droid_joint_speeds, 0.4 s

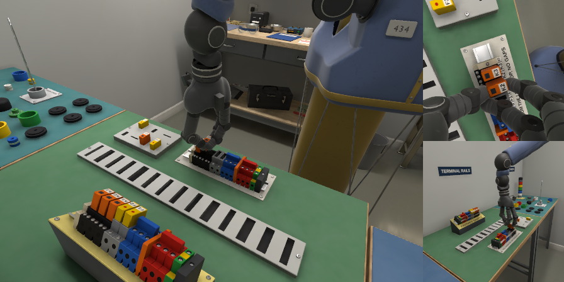R joints -25 120 8 125 -63 17 -4, 501 -525 83, -15 3 -99, -76 64 13, 3, tips 0 -16 174, 15 26 180, -15 -8 169. Torso joints 629. Camera 983 -429 418, -81 -15 -56, -21 98 5

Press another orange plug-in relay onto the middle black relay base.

[-0.06, 0.01, 0.01, -0.05, 0.01, 0.05, 0.00, 1.00, 0.000, 0.000, 0.003, 0.000, -0.003, -0.003, 0.000, 0.000, 0.000, 0.000]
